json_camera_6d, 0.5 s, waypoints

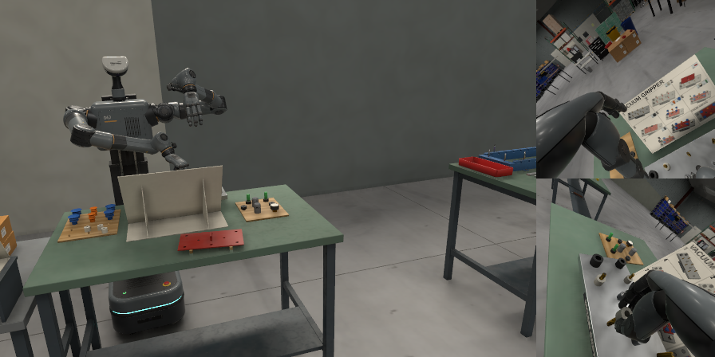R -428 5 1982, 4 96 29, 86 11 -49, 16, tips 17 30 123, 25 61 124, 6 62 124, -14 43 57. L -355 -261 1820, 4 96 29, -34 -26 90, 96, tips 17 13 122, 29 -106 123, 6 -107 125, -18 -107 121. Base. Camera 692, -4 -96 -29
{"right": {"position": [-0.428, 0.005, 1.982], "rotation": [0.502, -0.270, 0.822, 0.864, 0.111, -0.491], "gripper": 0.016, "thumb": [0.017, 0.030, 0.123], "index": [0.025, 0.061, 0.124], "middle": [0.006, 0.062, 0.124], "ring": [-0.014, 0.043, 0.057]}, "left": {"position": [-0.355, -0.261, 1.820], "rotation": [-0.939, 0.131, -0.317, -0.341, -0.262, 0.903], "gripper": 0.096, "thumb": [0.017, 0.013, 0.122], "index": [0.029, -0.106, 0.123], "middle": [0.006, -0.107, 0.125], "ring": [-0.018, -0.107, 0.121]}, "base": [0.000, 0.000, 0.000]}

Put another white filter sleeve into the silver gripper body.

{"right": {"position": [-0.427, 0.017, 1.987], "rotation": [0.504, -0.272, 0.820, 0.862, 0.110, -0.494], "gripper": 0.001, "thumb": [0.018, 0.040, 0.121], "index": [0.025, 0.057, 0.123], "middle": [0.006, 0.057, 0.123], "ring": [-0.013, 0.043, 0.056]}, "left": {"position": [-0.355, -0.261, 1.819], "rotation": [-0.939, 0.131, -0.317, -0.341, -0.262, 0.903], "gripper": 0.096, "thumb": [0.017, 0.013, 0.122], "index": [0.029, -0.106, 0.123], "middle": [0.006, -0.107, 0.125], "ring": [-0.018, -0.107, 0.121]}, "base": [0.000, 0.000, 0.000]}
